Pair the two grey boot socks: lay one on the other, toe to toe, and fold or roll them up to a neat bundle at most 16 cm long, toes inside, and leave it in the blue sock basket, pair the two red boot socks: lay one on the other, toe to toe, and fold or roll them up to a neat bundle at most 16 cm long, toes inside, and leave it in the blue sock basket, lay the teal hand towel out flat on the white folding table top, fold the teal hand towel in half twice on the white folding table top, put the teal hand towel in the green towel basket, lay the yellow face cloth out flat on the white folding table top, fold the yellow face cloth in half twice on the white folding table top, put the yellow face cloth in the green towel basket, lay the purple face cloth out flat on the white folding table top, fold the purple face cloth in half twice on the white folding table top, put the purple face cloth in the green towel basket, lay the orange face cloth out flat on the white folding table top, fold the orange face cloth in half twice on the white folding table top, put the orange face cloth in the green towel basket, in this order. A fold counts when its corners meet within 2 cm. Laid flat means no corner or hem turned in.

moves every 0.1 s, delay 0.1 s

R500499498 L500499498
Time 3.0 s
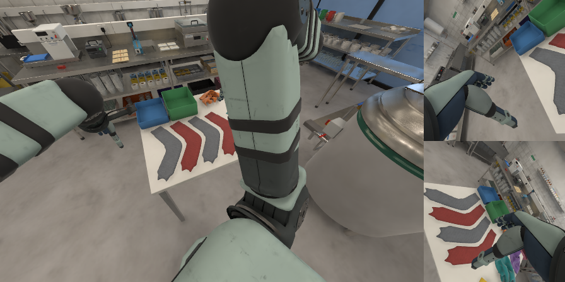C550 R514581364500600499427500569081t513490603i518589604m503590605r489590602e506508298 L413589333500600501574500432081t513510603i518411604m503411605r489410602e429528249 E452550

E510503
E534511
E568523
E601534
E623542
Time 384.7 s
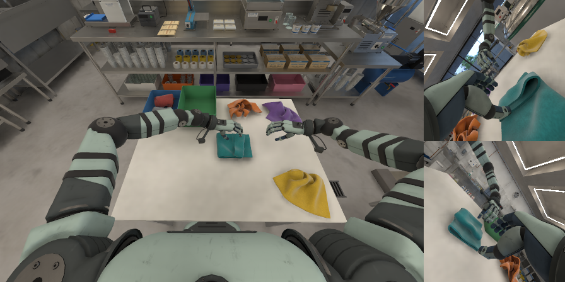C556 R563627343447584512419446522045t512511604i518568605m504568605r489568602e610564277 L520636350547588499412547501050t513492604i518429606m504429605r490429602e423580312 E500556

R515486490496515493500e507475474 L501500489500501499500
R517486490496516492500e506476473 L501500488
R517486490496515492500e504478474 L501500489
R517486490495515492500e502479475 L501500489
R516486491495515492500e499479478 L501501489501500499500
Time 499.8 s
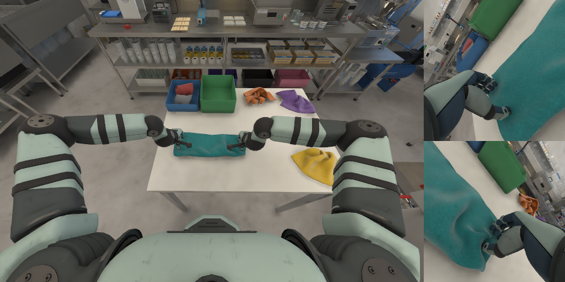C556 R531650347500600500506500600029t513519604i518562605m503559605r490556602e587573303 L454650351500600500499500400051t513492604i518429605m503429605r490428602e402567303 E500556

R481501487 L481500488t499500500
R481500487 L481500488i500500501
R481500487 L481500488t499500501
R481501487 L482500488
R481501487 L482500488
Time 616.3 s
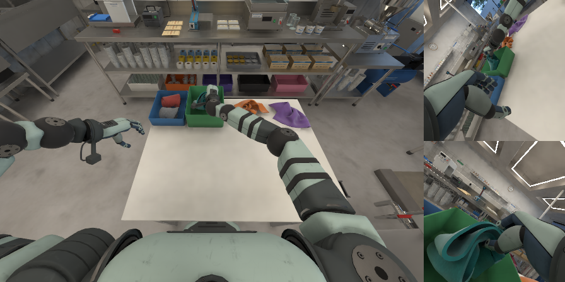C556 R493625410484579559517443580007t512523606i520543606m507542607r489539602e550592311 L427604326511599514443517420050t512492605i517429605m503430605r489429602e368571248 E500556

R505502494498501500500
R505504492497502499500
R506506490496502499500
R506507489495503499500
R506507489495503499500
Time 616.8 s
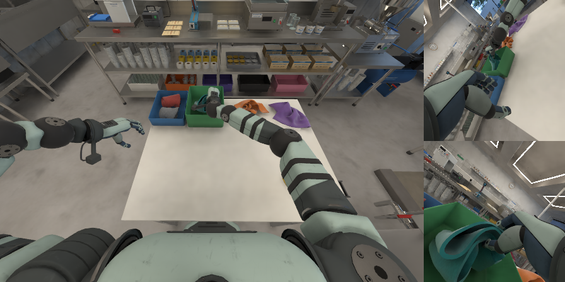C556 R495627406486582556518447583007t512523606i520543606m507542607r489539602e552592311 L427604326511599514443517420050t512492605i517429605m503430605r489429602e368571248 E500556

R506507490495502499500i496484493
R506508490494502499500
R505508491494501498500
R506509492493500497500
R505509492492499497500
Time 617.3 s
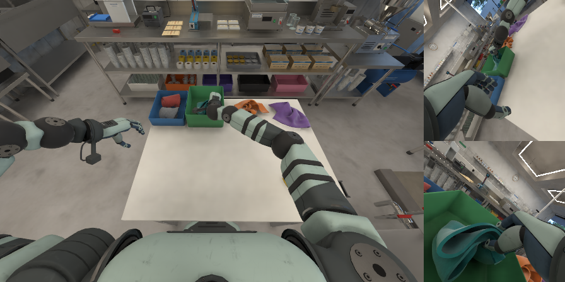C556 R497632401491587548520454587007t512523606i519542605m507542607r489539602e554595310 L427604326511599514443517420050t512492605i517429605m503430605r489429602e368571248 E500556

R505509492492499497500e498507498
R504507494493499498500
R503505496495499498500
R502503497
hold
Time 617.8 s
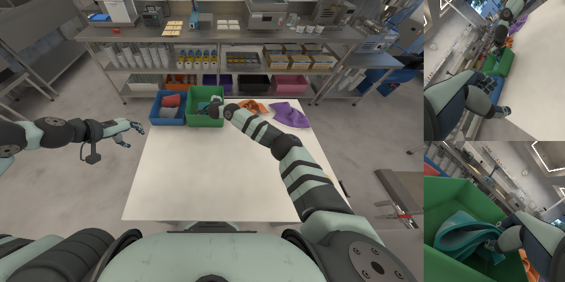C556 R499636398494593537516464592006t512522606i519541605m506541606r489539602e554597310 L427604326511599514443517420050t512492605i517429605m503430605r489429602e368571248 E500556

R501500498499500500500
R501499499
hold
hold
R501499498499500500500
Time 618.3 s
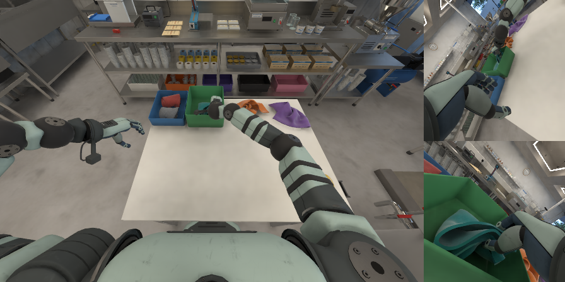C556 R499636398494593536516465592006t512522606i519541605m506541606r489539602e554597310 L427604326511599514443517420050t512492605i517429605m503430605r489429602e368571248 E500556

R501500497498499499500
R501503497496499499500
R501504497494498498500
R501506498492497498500
R501506499491497497500
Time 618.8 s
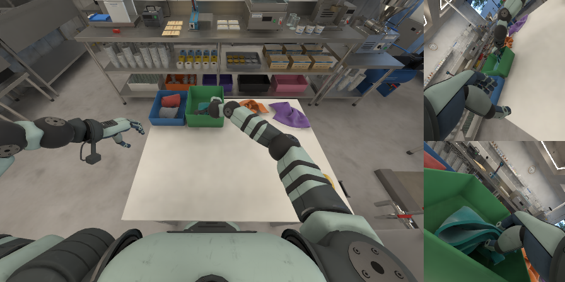C556 R499638397495595530513471595006t512522606i519541605m506541606r489539602e552597310 L427604326511599514443517420050t512492605i517429605m503430605r489429602e368571248 E500556

R500506499491497497500
R500506500491496497500
R499507502491496498500
R499506504492495498500
R498505505493495498500
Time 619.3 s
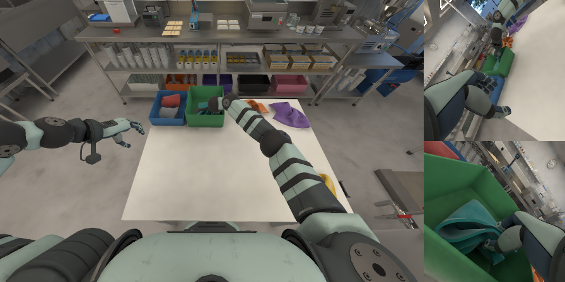C556 R499642398498599513505487599006t512522606i518541605m506541606r489538602e545593311 L427604326511599514443517420050t512492605i517429605m503430605r489429602e368571248 E500556

R499502506496496498500
R499501505499497499500
R500500505500497500500
R500500504501498500500
R500499502
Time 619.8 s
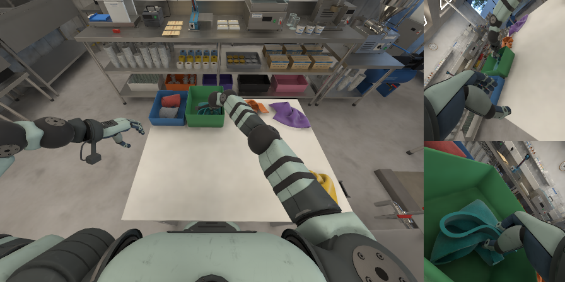C556 R498644401499600508498492600006t513522606i518541605m506541606r489538602e534587311 L427604326511599514443517420050t512492605i517429605m503430605r489429602e368571248 E500556

hold
hold
hold
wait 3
R502499497
hold
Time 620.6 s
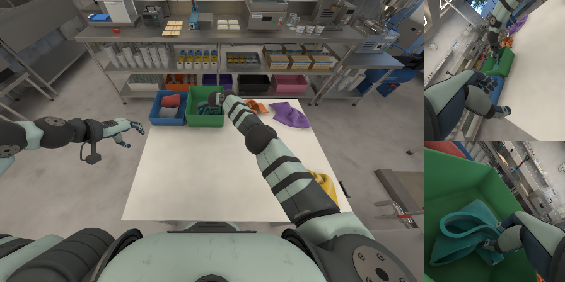C556 R497644402499600509498491600006t513522606i518541605m506541606r489538602e531586311 L427604326511599514443517420050t512492605i517429605m503430605r489429602e368571248 E500556

hold
hold
R501500496
R501500495499499500500
R501500493498499500500
R500499491498499500500
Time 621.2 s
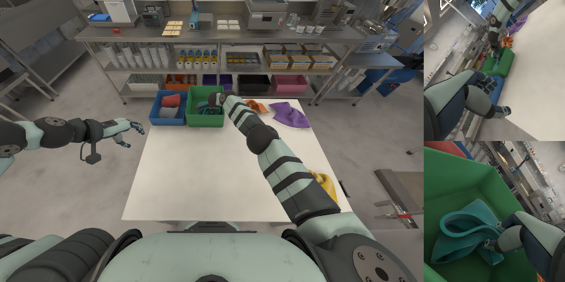C556 R497644401499600508498492600006t513522606i518541605m506541606r489538602e533587311 L427604326511599514443517420050t512492605i517429605m503430605r489429602e368571248 E500556

R501500490497498500500
R501500490497498500500
R501500491497499500500
R500500491497499500500
R500499493498499500500
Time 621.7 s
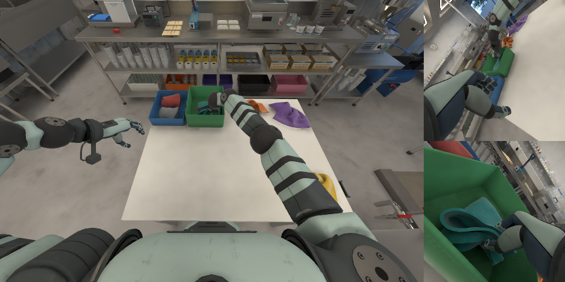C556 R497645397500600504495496600006t513522606i518541605m506540606r489538602e536588311 L427604326511599514443517420050t512492605i517429605m503430605r489429602e368571248 E500556

R500499494498499500500
hold
R501499497500500500500
hold
hold
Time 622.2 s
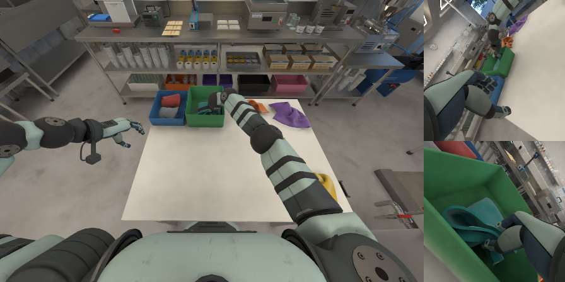C556 R496645396500600502494498600006t513522606i518541605m506540606r489538602e536588311 L427604326511599514443517420050t512492605i517429605m503430605r489429602e368571248 E500556

Rr501498499
R502498499t502525492i499494497m497498498r500504500
Rt500508497i500509501m498510500r499515502
R501498499t500497498i499518501m498518500r500522501
R501498499t500494498i499518499m499515499r501516500
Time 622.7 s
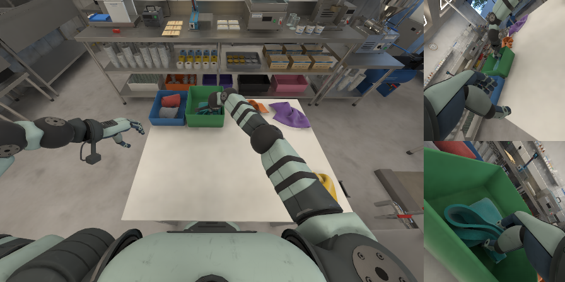C556 R497644396500600502494498600011t513523605i519547606m504547606r488547603e536588311 L427604326511599514443517420050t512492605i517429605m503430605r489429602e368571248 E500556

R501497499t500492499i498516498m499515498
Rt500495500i499508499m500508499r501505499
R501497499t500499500i500502500m500503500
R502495499r500503500
R502492498i500498500
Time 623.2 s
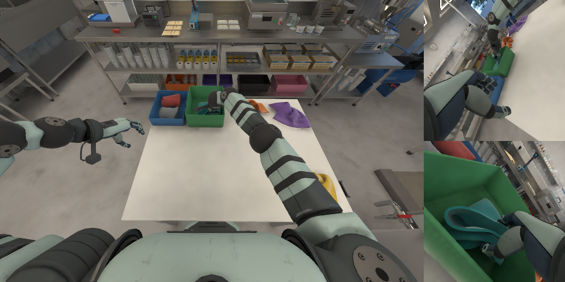C556 R497643396500600502494498600034t513516604i517563605m503563605r490561602e535587311 L427604326511599514443517420050t512492605i517429605m503430605r489429602e368571248 E500556

R502490497t500505500i500499500r500498500
R501490498t500509499i500497500m500499500r500496500e499498500
R501490498t501513498i500495499m500498499
R501490497t500509498r500497500
R501488497t500503500i500498500m500498500r500497500
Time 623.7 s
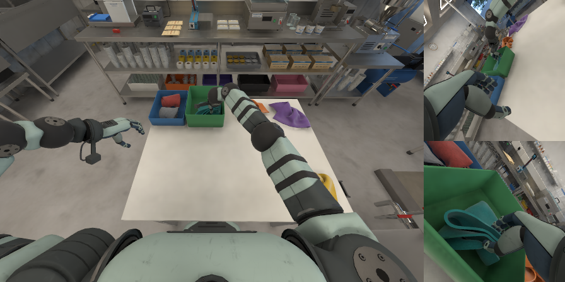C556 R497639396500600502494498600021t513526603i518559605m503561605r490558602e536585312 L427604326511599514443517420050t512492605i517429605m503430605r489429602e368571248 E500556

R501486496501500500500t500498501
R501485496502500500500i500501501r500498500
R502486496t500497501m500499500r500498500
R502486495501500500500t499491501i500504500m500502500r500506500
R501485495502500501500i500503500
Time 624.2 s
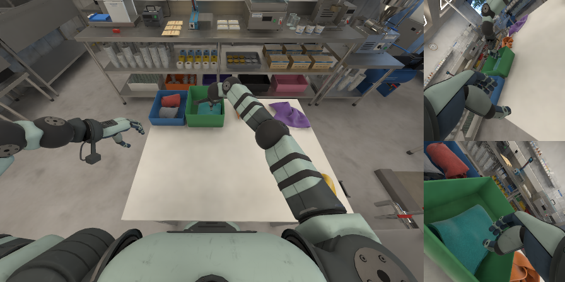C556 R497632395500600504494496600021t513525604i518559605m503559605r490555602e539583312 L427604326511599514443517420050t512492605i517429605m503430605r489429602e368571248 E500556

R502483494
R503481493502500500500
R503480493502500500500
R503480493502500500500
R502480493502500501500
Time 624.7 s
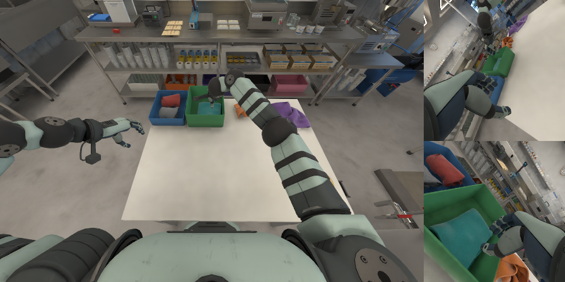C556 R497623393500600508494492600031t512518604i518561605m503561605r490562602e543582313 L427604326511599514443517420050t512492605i517429605m503430605r489429602e368571248 E500556

R503481493502500500500
R503488495
hold
hold
R500499499
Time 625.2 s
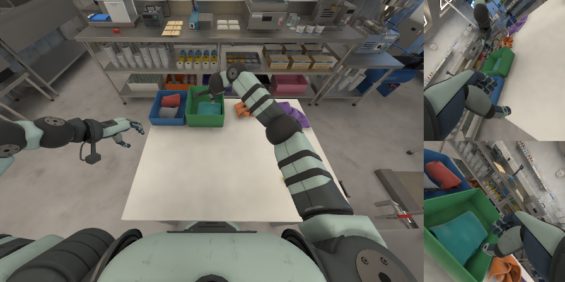C556 R498617391500600510494490599031t512518604i518561605m503561605r490562602e546580313 L427604326511599514443517420050t512492605i517429605m503430605r489429602e368571248 E500556

hold
Rt501498500i500502500m500502500r500502500
R503500499500501501500t501494500i500505500m500505500r500505500
R506501501500504501500t500491500i500508500m500508500r500508500
R510502503499508501500t500492500i500507500m500507500r500507500
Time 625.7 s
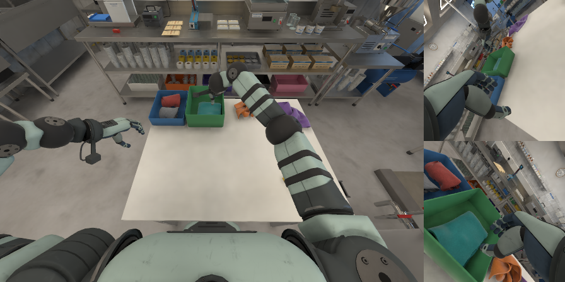C556 R498617392499600510495490599037t513515604i518564605m503565605r490565602e546580313 L427604326511599514443517420050t512492605i517429605m503430605r489429602e368571248 E500556

R513502504498510500500i500505500
R515502506497513500500
R517503507497514501500
R518503507497515501500
R518503507497515501500
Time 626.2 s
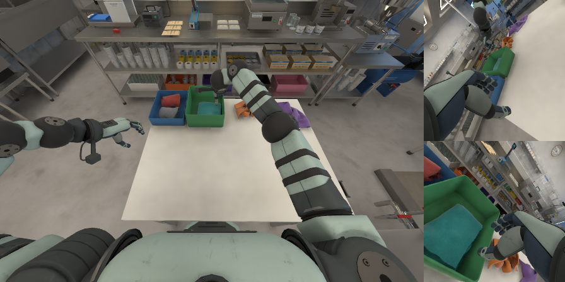C556 R505619395500600505517495598050t513508604i518570605m503570605r490571602e542577313 L427604326511599514443517420050t512492605i517429605m503430605r489429602e368571248 E500556

R516502506497514500500
R515502505498512500500
R511502502499508500500
R508501501499505500500
R505500499500503500500e497500499
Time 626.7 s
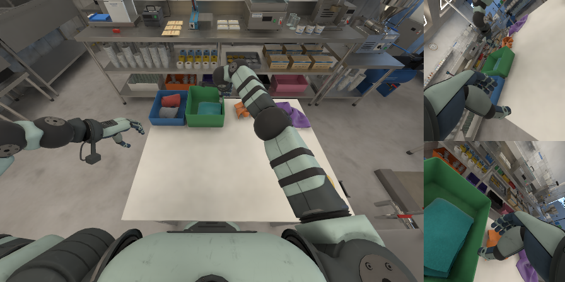C556 R512620398500600501537499593050t513508604i518570605m503570605r490571602e535572312 L427604326511599514443517420050t512492605i517429605m503430605r489429602e368571248 E500556

Re500502500
hold
hold
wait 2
B498498500
B492494500
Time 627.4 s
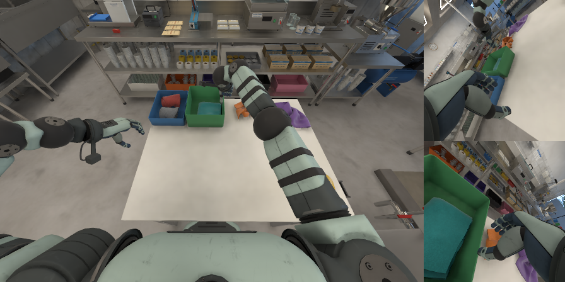C556 R513620398500600501539499592050t513508604i518570605m503570605r490571602e534572312 L427604326511599514443517420050t512492605i517429605m503430605r489429602e368571248 E500556

B484487500
B475480500
B468473500
B461467500
B455463500
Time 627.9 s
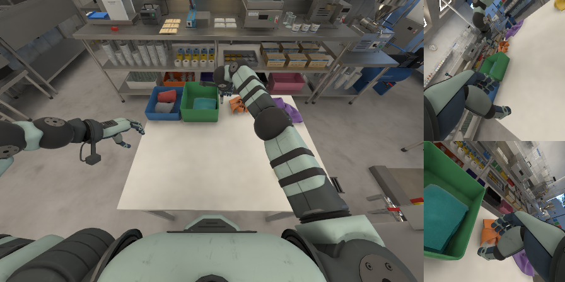C556 R513620398500600501538499592050t513508604i518570605m503570605r490571602e534572314 L427604325511598514443517420050t512492605i517429605m503430605r489429602e367571249 E500556

B451459500
B449458499
B447456499
B447457500
B449457500
